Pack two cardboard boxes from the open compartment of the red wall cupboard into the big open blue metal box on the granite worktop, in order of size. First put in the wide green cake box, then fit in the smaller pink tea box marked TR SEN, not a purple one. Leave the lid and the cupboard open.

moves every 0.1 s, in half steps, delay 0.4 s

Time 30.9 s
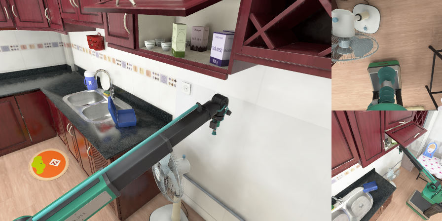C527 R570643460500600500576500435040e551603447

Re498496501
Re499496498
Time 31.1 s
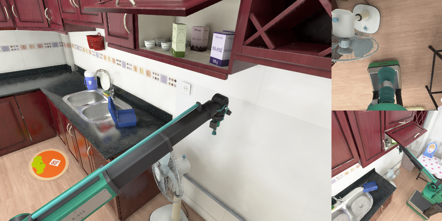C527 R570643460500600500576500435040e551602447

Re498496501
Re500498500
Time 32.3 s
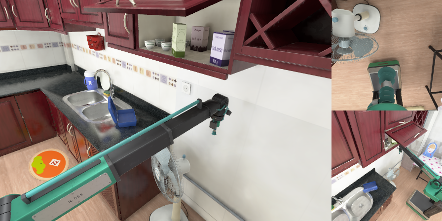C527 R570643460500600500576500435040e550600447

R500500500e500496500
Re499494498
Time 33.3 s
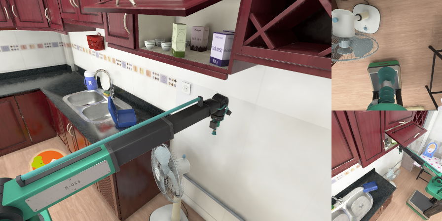C527 R570643460500600500576500435040e550598446

R500496500
R491490501504494495500
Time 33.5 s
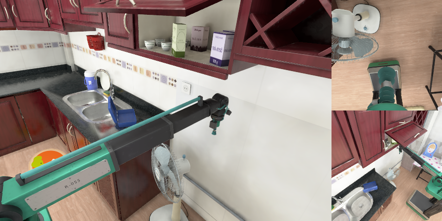C527 R570643460500600500576500435040e550598446

R483480504506488488500
R473470507511480480500
R467462509513476476500
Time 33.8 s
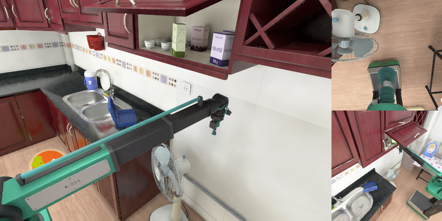C527 R570643460500600500576500435040e550598446

R464458508513472474500
R463456509509472471500
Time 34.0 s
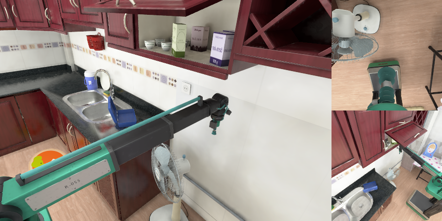C527 R569642461503600502578499437040e546596446

R462456512506472471500
R462456512506472471500
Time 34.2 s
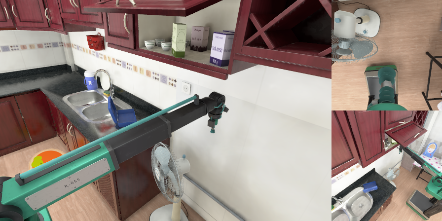C527 R565637462512599507583494445040e540594444

R462454512505470472500
R461452511502472472500
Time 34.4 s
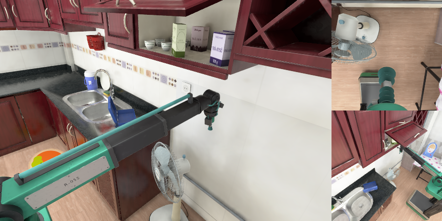C527 R563634462518598512586490451040e532591442

R462452512499472471500
R460452513496472471500
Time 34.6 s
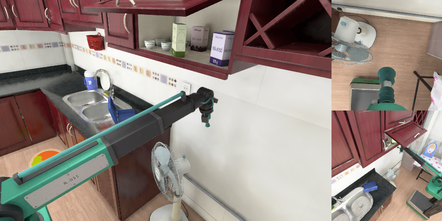C527 R559629464527595516589481459040e525588441

R460450513494472470500
R459450514492474471500
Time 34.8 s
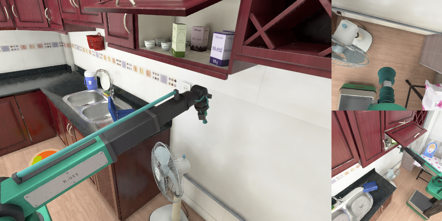C527 R555625465534592520591473469040e517585440

R460448516490474473500
R460448516488474472500
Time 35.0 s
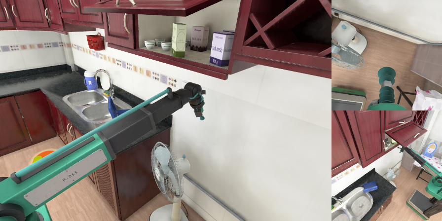C527 R551620466541588524590463478040e511583439

R459446514488474472500
R459446514486474473500
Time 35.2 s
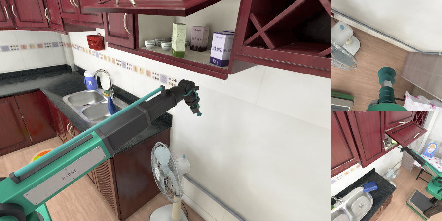C527 R547615467548584526588454487040e504580439

R460444516483476473500
R461444518480478472500
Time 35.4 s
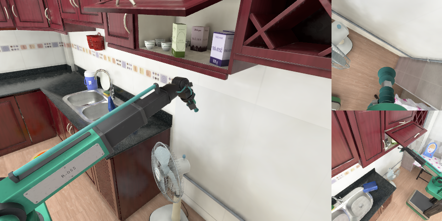C527 R542609469554580527583445497040e498577440

R459442519480478472500
R459442519479478473500
